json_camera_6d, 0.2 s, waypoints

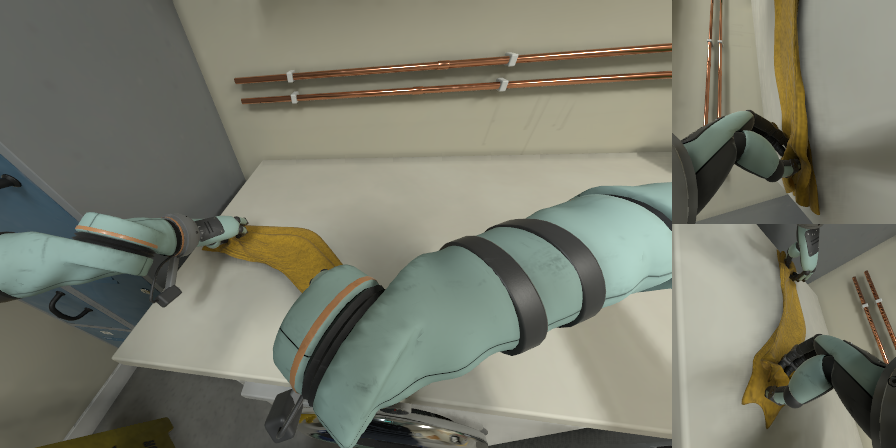R 10 127 327, 30 61 73, -44 -59 67, 25, tips 13 21 104, 17 57 105, 3 58 105. L -216 26 463, -24 19 95, -83 47 -31, 14, tips 13 -25 104, 17 -52 105, 3 -52 105. Base. Head 15 24. Camera 329, -8 -74 -67
{"right": {"position": [0.010, 0.127, 0.327], "rotation": [-0.843, 0.530, -0.090, -0.444, -0.592, 0.673], "gripper": 0.025, "thumb": [0.013, 0.021, 0.104], "index": [0.017, 0.057, 0.105], "middle": [0.003, 0.058, 0.105]}, "left": {"position": [-0.216, 0.026, 0.463], "rotation": [0.506, 0.861, -0.047, -0.828, 0.470, -0.306], "gripper": 0.014, "thumb": [0.013, -0.025, 0.104], "index": [0.017, -0.052, 0.105], "middle": [0.003, -0.052, 0.105]}, "base": [0.000, 0.000, 0.000], "head": [0.260, 0.419]}

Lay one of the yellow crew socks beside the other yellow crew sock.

{"right": {"position": [0.009, 0.128, 0.330], "rotation": [-0.843, 0.531, -0.090, -0.443, -0.588, 0.677], "gripper": 0.019, "thumb": [0.014, 0.029, 0.103], "index": [0.017, 0.056, 0.105], "middle": [0.003, 0.056, 0.105]}, "left": {"position": [-0.217, 0.026, 0.464], "rotation": [0.506, 0.861, -0.047, -0.828, 0.470, -0.306], "gripper": 0.014, "thumb": [0.013, -0.024, 0.104], "index": [0.017, -0.052, 0.105], "middle": [0.003, -0.052, 0.105]}, "base": [0.000, 0.000, -0.001], "head": [0.260, 0.421]}
